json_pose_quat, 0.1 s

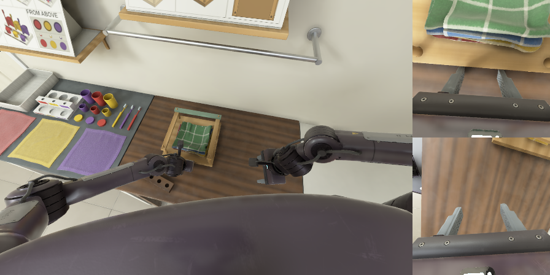R 298 -238 968, 22 12 -97, 97 -9 21, 69. L 433 51 799, 39 -14 -91, -35 -94 0, 60. Base. Head -8 60. Camera 119 -10 1582, 49 -7 -87, -14 -99 0
{"right": {"position": [0.298, -0.238, 0.968], "rotation": [0.031, 0.727, 0.675, 0.122], "gripper": 0.069}, "left": {"position": [0.433, 0.051, 0.799], "rotation": [0.035, 0.962, -0.172, 0.208], "gripper": 0.060}, "base": [0.000, 0.000, 0.000], "head": [-0.138, 1.049]}

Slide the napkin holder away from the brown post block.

{"right": {"position": [0.298, -0.239, 0.967]}, "left": {"position": [0.442, 0.048, 0.800], "rotation": [0.036, 0.962, -0.170, 0.212]}, "base": [0.000, 0.000, 0.001]}
